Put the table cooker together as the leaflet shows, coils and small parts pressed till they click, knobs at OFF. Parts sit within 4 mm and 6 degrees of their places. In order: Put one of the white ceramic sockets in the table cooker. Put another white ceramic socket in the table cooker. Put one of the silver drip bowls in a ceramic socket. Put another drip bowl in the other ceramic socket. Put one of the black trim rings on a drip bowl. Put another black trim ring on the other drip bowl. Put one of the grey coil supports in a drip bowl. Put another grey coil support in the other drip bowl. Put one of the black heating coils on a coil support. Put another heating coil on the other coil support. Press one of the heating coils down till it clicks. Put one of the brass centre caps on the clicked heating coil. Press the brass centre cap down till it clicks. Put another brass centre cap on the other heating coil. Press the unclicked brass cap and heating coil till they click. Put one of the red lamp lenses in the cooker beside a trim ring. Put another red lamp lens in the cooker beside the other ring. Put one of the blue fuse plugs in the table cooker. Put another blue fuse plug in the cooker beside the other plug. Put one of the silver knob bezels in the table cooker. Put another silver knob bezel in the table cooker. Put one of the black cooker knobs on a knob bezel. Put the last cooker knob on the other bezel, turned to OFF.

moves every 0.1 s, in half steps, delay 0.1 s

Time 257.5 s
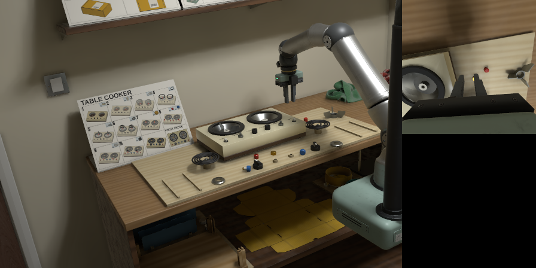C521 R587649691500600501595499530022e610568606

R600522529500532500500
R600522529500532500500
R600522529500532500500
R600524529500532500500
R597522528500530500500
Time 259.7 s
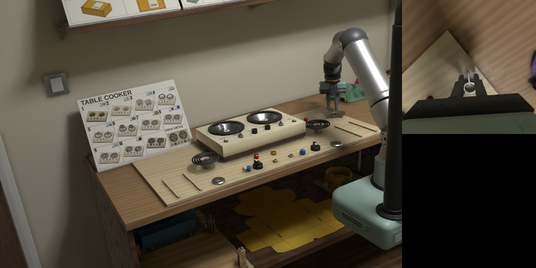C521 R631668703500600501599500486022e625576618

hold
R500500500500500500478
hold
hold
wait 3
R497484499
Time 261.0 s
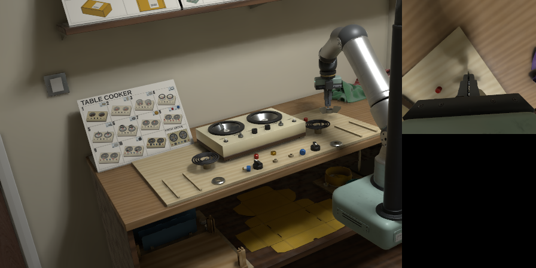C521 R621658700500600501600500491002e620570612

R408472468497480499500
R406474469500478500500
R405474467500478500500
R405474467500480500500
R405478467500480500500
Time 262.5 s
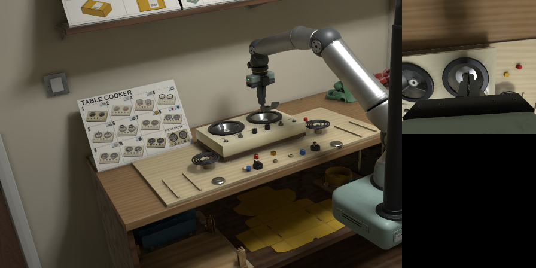C521 R547643675500600500590500543002e594571599

hold
hold
hold
hold
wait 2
R501512502
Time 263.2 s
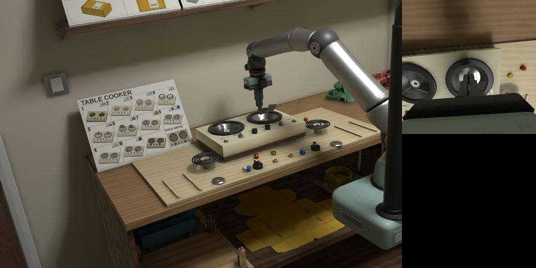C521 R546644675500600500590500543002e594571599

R501526502
R500536500
R500536500
R500530500
R500522500
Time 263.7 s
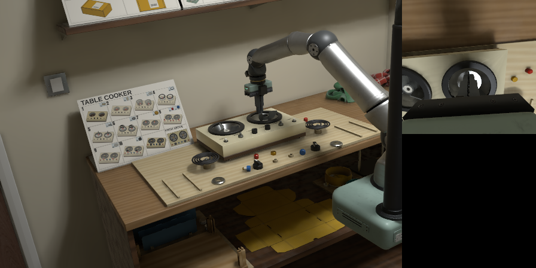C521 R546653675500600500590500543002e593573601

R500518500
R500518500
R500510500
R500502500
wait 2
R500502500500500500514
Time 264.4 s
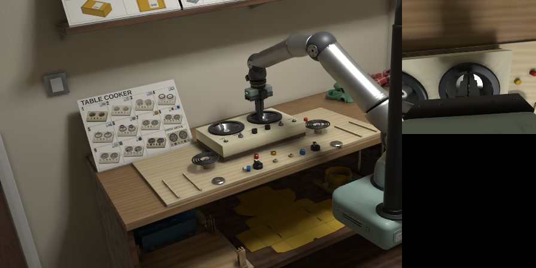C521 R546656675500600500590500543002e593573601

R500500500
hold
hold
hold
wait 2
R502482499
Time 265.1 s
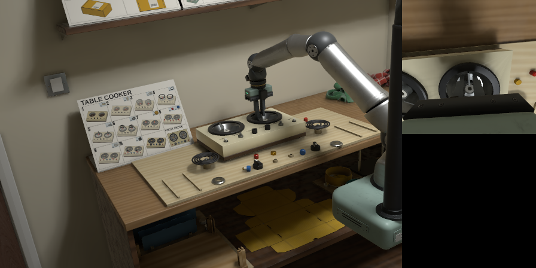C521 R546656675500600500590500543016e593573601

R507466497
R536466487500496500500
R567476473500490500540
R585484466500482500540
R593494462500476500540
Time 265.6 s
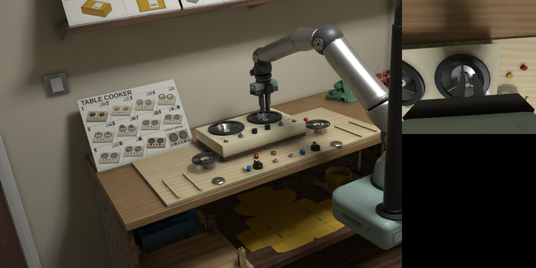C521 R556649671500600501588500548043e602563594

R595500463499476498540
R595498463499476498540
R595500462500474500514
R595502462500474500500
R595504463499476498500
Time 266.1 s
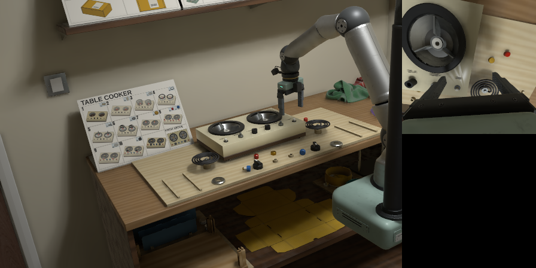C521 R583649660500600501573499568110e618552583

R593508464499476498500
R587518465499478498500
R576528470499482498500
R549534481498488501500
R525532492500494500500
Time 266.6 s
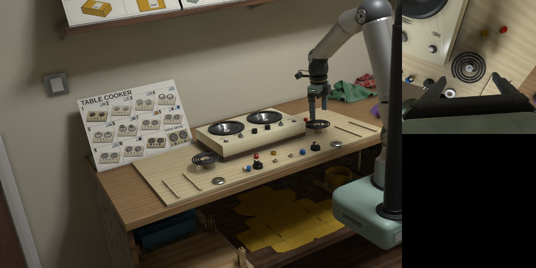C521 R606654650500600501558499581110e626547576

R510520498
R504506498
hold
R498500501
hold
hold
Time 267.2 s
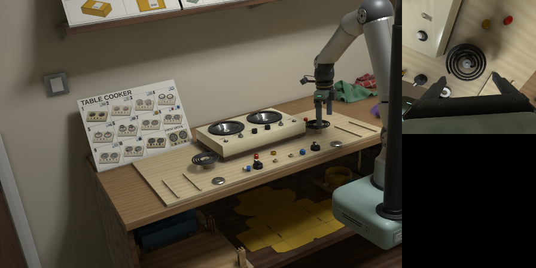C521 R608657650500600501557499582110e626548577

hold
R497512499
R496524500
R487528506
R481526511
R479516511
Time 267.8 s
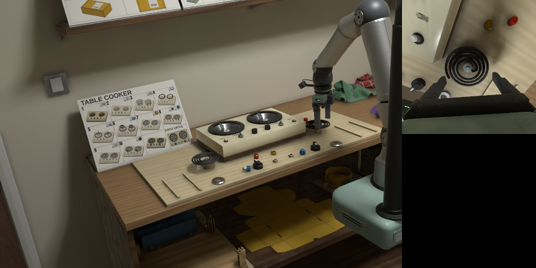C521 R605663651500600501557499582110e624549581

R482504510
R490500507
hold
hold
R500498500500500500460
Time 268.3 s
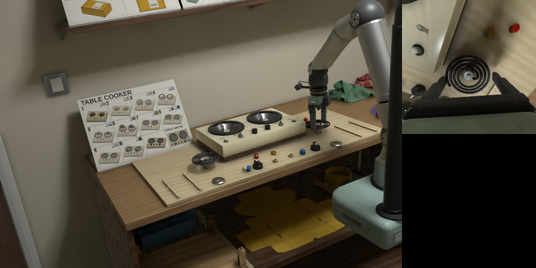C521 R603663652500600501557499582110e623550582

R500500500500500500460
R500500500500500500490
R500500500500500500490
R500500500500500500490
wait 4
R500484500
R500464500
R494440501
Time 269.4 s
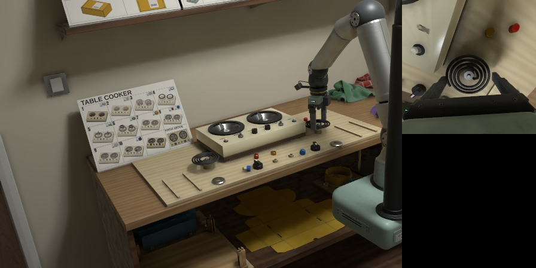C521 R603661652500600501557499582109e624549580

R486424504
R466420508
R445430513
R425448519
R415466521
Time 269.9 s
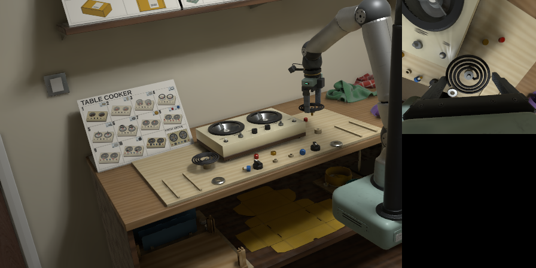C521 R593642655500600501557499582109e623548577

R410484523
R406494525
R406502525
R408506524
R412508523
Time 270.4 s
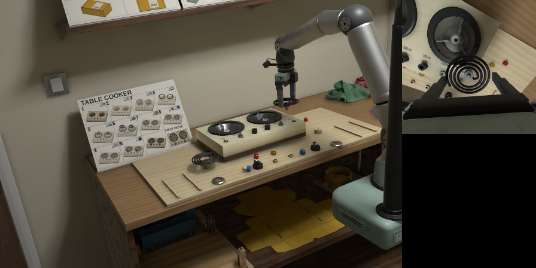C521 R568639662501600501557499582109e610556588

R419508519
R437506516
R459502511
R480500504
hold
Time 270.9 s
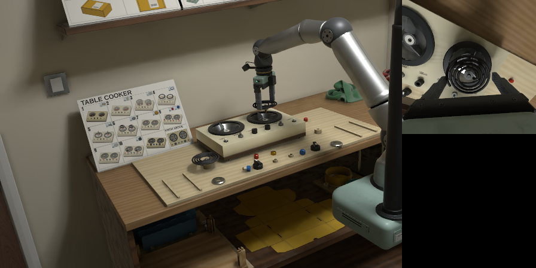C521 R550641666501600501557499582109e602563594

hold
hold
hold
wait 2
R501512502
R501524502
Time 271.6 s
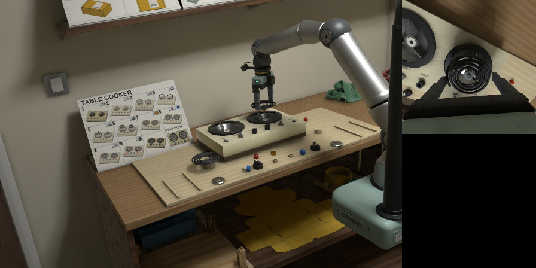C521 R550642666500600501557499582109e602563594

R499534503
R500536500
R500530500
R500520500
R500518500
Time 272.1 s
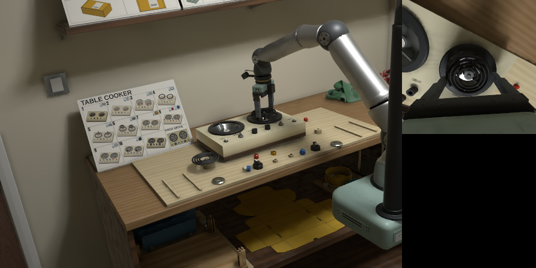C521 R550650667500600501557499582109e601565596

R500518500
hold
hold
R501502502500500500510
R501500502
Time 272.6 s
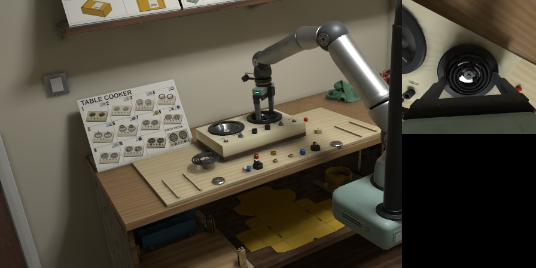C521 R550652667500600501557499582109e600565596

hold
hold
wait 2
R498490501
R497480503500502500460
R496486502500500500460
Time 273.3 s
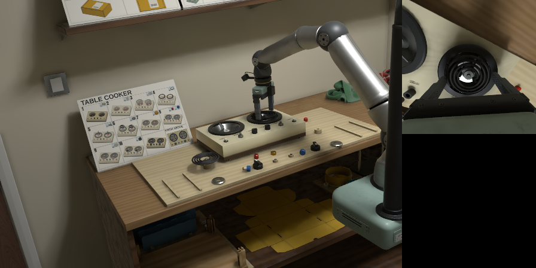C521 R549650666500600500557500582092e600565596

R507496510502500499474
hold
R513506516
R513512516503502497500
R515520515
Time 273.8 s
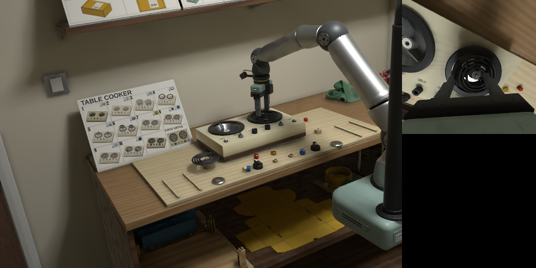C521 R548649665498600499556502583068e600565596

hold
R515514515
hold
hold
R515522515
R515528515
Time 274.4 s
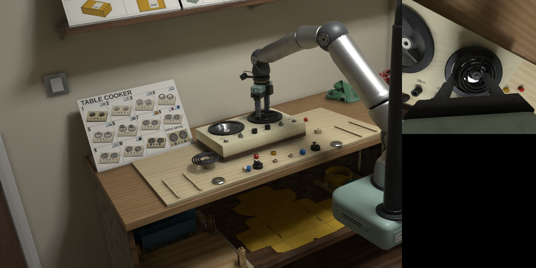C521 R548650665498600499556502583068e600565596

R516530517
hold
hold
R515512515
R512494512
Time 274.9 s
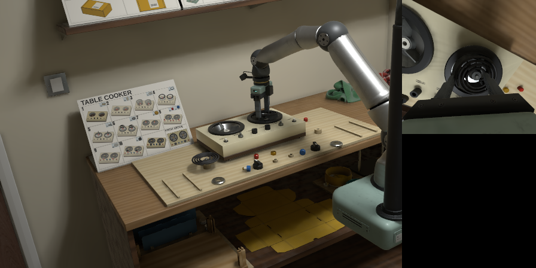C521 R548650665499600500556501583068e600565596

R494480492501506497500
R471474462504510498540e486486467
R446484434502518499540e477484456
R436492421502526499530
R436500423500532500500
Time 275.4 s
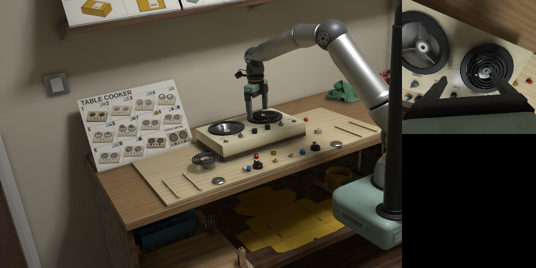C521 R540646655500600500565500576106e597563590

R436502421500534500500
R434504422500534500500
R433504420500534500500
R436504421500534500500
R436504421500534500500
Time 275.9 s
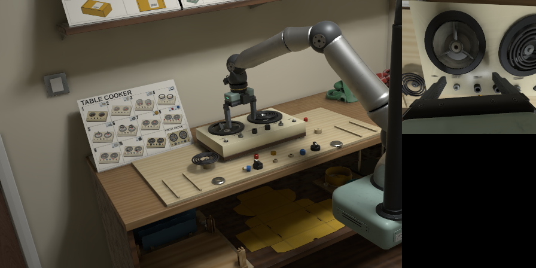C521 R519647631500600501588499548110e588562578

R434506422498532501500
R434506422498532501500
R436506421500534500500
R436504421501534502500
R436508421501534502500
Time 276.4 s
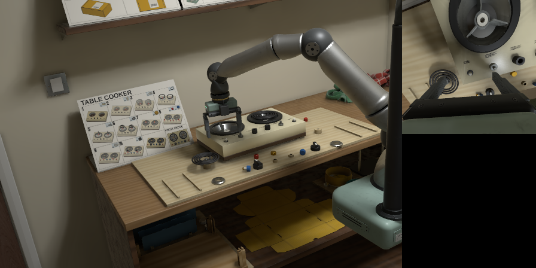C521 R501648609500600501599500517110e578566569

R436512423500532500500
R441522428500528500500
R447530438500522500500
R465534459498512501500
R482534479499506503500
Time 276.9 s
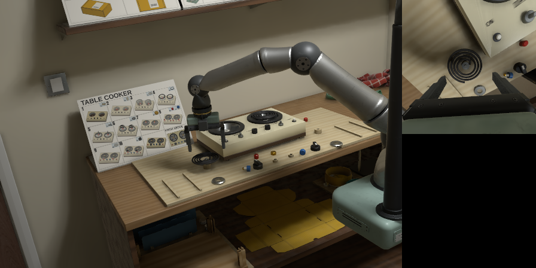C521 R486654592501600501600499494110e568574562

R495520493
R499506498500500500500
R500500500
hold
hold
R501512502
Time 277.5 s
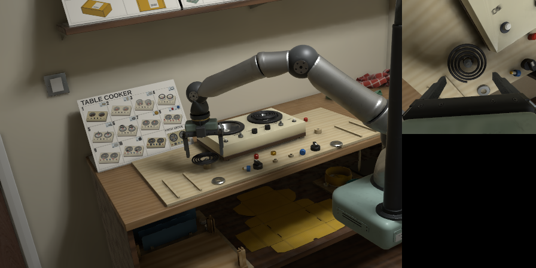C521 R485657591500600501600500492110e567575561

R500526504
R499530513
R501526522
R502514525
R502504521
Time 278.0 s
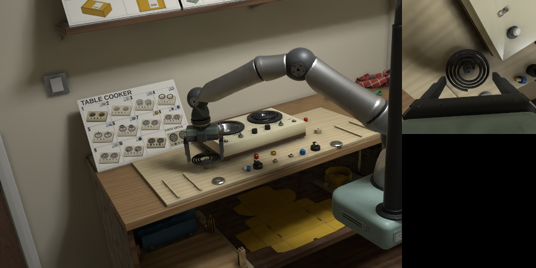C521 R485663595500600501600500492110e566578564

R501500513
hold
hold
R500500500500500500460
R500500500500500500460
R500500500500500500460
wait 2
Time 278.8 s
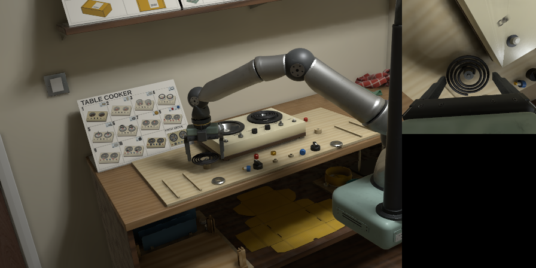C521 R485663597500600500600500492109e566578564

R500500500500500500460
R500500500500500500490
R500500500500500500490
R500500500500500500490
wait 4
R500484500
R500466500
R502442506
R506426515
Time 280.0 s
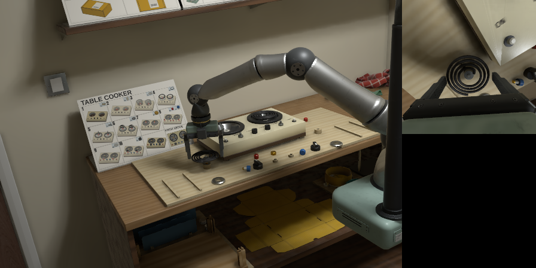C521 R485658597500600500600500492109e567576564

R516426537
R524436557
R531452572
R536468578
R536482585
